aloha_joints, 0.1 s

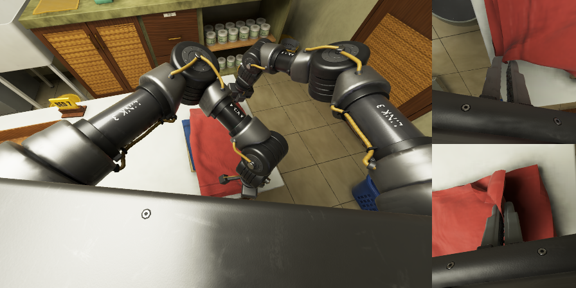R joints 84 1 -112 51 -53 11 -50, 660 -28 63, 13 24 -96, 28 -94 -20, 4. L joints 85 -23 -115 108 -67 -17 125, 264 -101 50, 3 -9 -100, 100 -8 4, 10. Torso joints 778. Base. Head 5 62. Camera 114 6 655, 47 4 -88, 9 -100 0
[1.476, -0.409, -2.010, 1.891, -1.165, -0.291, 2.190, 0.09, 1.469, 0.012, -1.947, 0.890, -0.930, 0.184, -0.865, 0.03, 0.778, 0.000, 0.000, 0.000, 0.086, 1.083]

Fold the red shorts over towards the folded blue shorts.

[1.454, -0.414, -2.028, 1.881, -1.147, -0.334, 2.181, 0.05, 1.453, 0.026, -1.950, 0.878, -0.909, 0.192, -0.885, 0.03, 0.778, 0.000, 0.000, 0.000, 0.084, 1.083]
